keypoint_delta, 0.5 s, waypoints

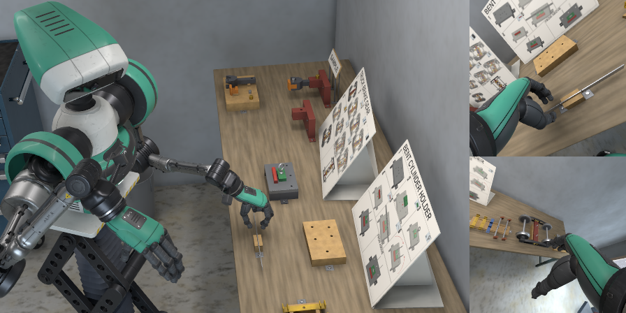R -205 938 1004, 0 100 0, 94 0 -34, 96, tips 15 -12 123, 21 106 124, 4 106 125, -13 107 122, -28 104 102. L 4 1377 1628, 1 100 0, -100 1 -8, 24, tips 15 -27 124, 24 -66 126, 7 -66 125, -10 -40 66, -22 -39 60. Base. Camera 1425, -3 57 82, 100 4 0

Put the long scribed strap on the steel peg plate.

R500500500 L499514500517500500485501498t500492500i500510500m500507500r500500500l500500500 B500500500
